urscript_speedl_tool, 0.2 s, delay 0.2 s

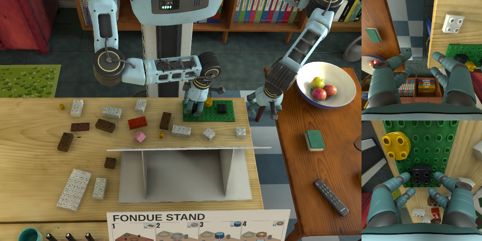R 71 973 721, -20 98 -1, 2 0 -100, 44, tips 18 -30 131, 19 30 131, -19 21 129, -19 -21 129. L 313 921 684, -1 98 22, -100 0 -3, 40, tips 18 28 131, 19 -28 131, -19 -27 131, -19 28 131. Base. Camera 1001, 3 83 56, 100 -4 0

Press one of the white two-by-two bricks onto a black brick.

speedl(in_tool([-0.011, 0.003, -0.057, 0.00, 0.00, 0.00]), a=5) # right
rq_move(162) # right
set_thumb([0.000, 0.000, 0.000]) # right
set_index([0.000, 0.000, 0.000]) # right
set_middle([0.000, 0.000, 0.000]) # right
set_ring([0.000, -0.005, 0.000]) # right
speedl(in_tool([0.000, 0.000, 0.000, 0.00, 0.00, 0.00]), a=5) # left
rq_move(163) # left
set_thumb([0.000, 0.000, 0.000]) # left
set_index([0.000, 0.000, 0.000]) # left
set_middle([0.000, 0.000, 0.000]) # left
set_ring([0.000, 0.000, 0.000]) # left
set_base([0.000, 0.000, 0.00])
